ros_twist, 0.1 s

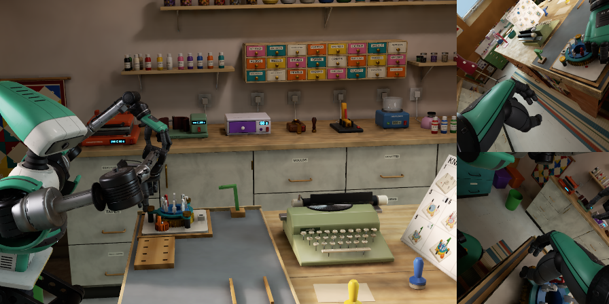R 378 158 83, 0 0 -100, -34 94 0, 31, tips 19 23 125, 23 69 125, 6 69 125, -10 41 63, -22 40 57. L 416 431 203, -1 0 -100, -91 41 1, 29, tips 15 -25 125, 23 -69 126, 6 -69 125, -10 -40 66, -21 -39 59. Base. Camera 528 -1712 701, 7 97 -23, 100 -8 -2

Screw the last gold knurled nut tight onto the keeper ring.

right_twist: {linear: {x: 0.004, y: 0.023, z: 0.000}, angular: {x: 0.00, y: 0.00, z: 0.00}}
right_gripper: {position: 0.019}
right_thumb: {thumb_x: -0.011, thumb_y: 0.002, thumb_z: 0.002}
right_index: {index_x: 0.000, index_y: 0.000, index_z: 0.000}
right_middle: {middle_x: 0.000, middle_y: 0.000, middle_z: 0.000}
right_ring: {ring_x: 0.000, ring_y: 0.000, ring_z: 0.000}
right_little: {little_x: 0.000, little_y: 0.000, little_z: 0.000}
left_twist: {linear: {x: 0.000, y: 0.000, z: 0.000}, angular: {x: 0.00, y: 0.00, z: 0.00}}
left_gripper: {position: 0.029}
left_thumb: {thumb_x: 0.000, thumb_y: 0.000, thumb_z: 0.000}
left_index: {index_x: 0.000, index_y: 0.000, index_z: 0.000}
left_middle: {middle_x: 0.000, middle_y: 0.000, middle_z: 0.000}
left_ring: {ring_x: 0.000, ring_y: 0.000, ring_z: 0.000}
left_little: {little_x: 0.000, little_y: 0.000, little_z: 0.000}
cmd_vel: {linear: {x: 0.000, y: 0.000}, angular: {z: 0.00}}
